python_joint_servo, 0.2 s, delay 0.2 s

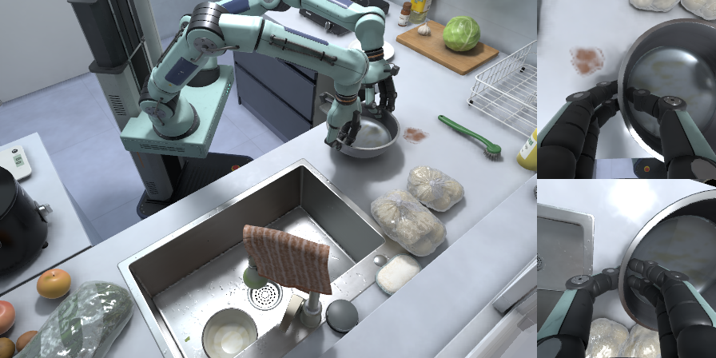R joints 0 32 -2 78 -40 80 -71, 661 -307 936, 4 5 -100, 62 78 6, 0, tips 0 -10 176, 15 12 177, -15 11 177. L joints -24 63 7 43 -33 69 61, 790 -149 940, 28 -36 -89, -65 -75 10, 0, tips 0 9 175, 15 -10 178, -15 -8 177. Torso joints 391. Camera 585 -1156 1741, -12 64 -76, 99 15 -2
right.servo_j([0.006, 0.553, -0.034, 1.369, -0.703, 1.401, -1.232])
right.gripper.move(0.000)
right.move_thumb(0.000, -0.010, 0.176)
right.move_index(0.015, 0.012, 0.177)
right.move_middle(-0.015, 0.011, 0.177)
left.servo_j([-0.420, 1.105, 0.119, 0.753, -0.571, 1.202, 1.058])
left.gripper.move(0.000)
left.move_thumb(0.000, 0.009, 0.175)
left.move_index(0.015, -0.010, 0.178)
left.move_middle(-0.015, -0.008, 0.177)
torso.move(0.391)

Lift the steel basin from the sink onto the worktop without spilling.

right.servo_j([0.011, 0.596, -0.032, 1.385, -0.688, 1.332, -1.190])
right.move_thumb(0.000, 0.015, 0.162)
right.move_index(0.015, -0.011, 0.166)
right.move_middle(-0.015, -0.006, 0.169)
left.servo_j([-0.398, 1.121, 0.115, 0.788, -0.559, 1.134, 1.075])
left.move_thumb(0.000, -0.016, 0.161)
left.move_index(0.015, 0.011, 0.167)
left.move_middle(-0.015, 0.011, 0.168)
